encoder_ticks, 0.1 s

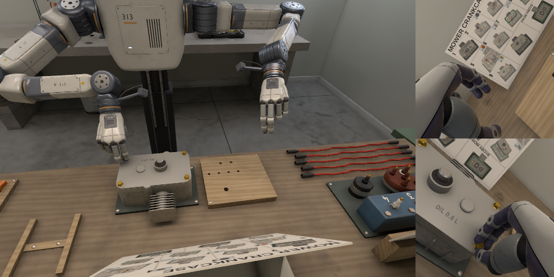R joints 60 40 -85 128 24 -87 82, 455 -87 115, 4 1 -100, 100 7 4, 2, tips 14 38 123, 24 56 125, 6 55 124, -10 42 57, -23 41 52. L joints 88 93 -99 127 52 -34 24, 489 360 219, 32 10 -94, -86 44 -25, 50, tips 15 -15 124, 24 -79 126, 6 -79 125, -10 -40 66, -21 -39 60. Torso joints 783. Base. Camera 991 80 604, -76 14 -63, 16 99 3
2731,2503,1084,3505,2323,1058,2985,2,14,38,123,24,56,125,6,55,124,-10,42,57,-23,41,52,3044,3103,925,3496,2635,1657,2323,50,15,-15,124,24,-79,126,6,-79,125,-10,-40,66,-21,-39,60,783,0,0,2048

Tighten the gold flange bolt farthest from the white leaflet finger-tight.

2727,2501,1080,3495,2322,1066,2983,2,15,38,123,24,57,125,6,55,124,-10,41,61,-21,41,54,3044,3099,925,3492,2637,1657,2321,50,15,-15,124,23,-80,126,6,-80,125,-10,-40,65,-21,-39,59,783,0,0,2048
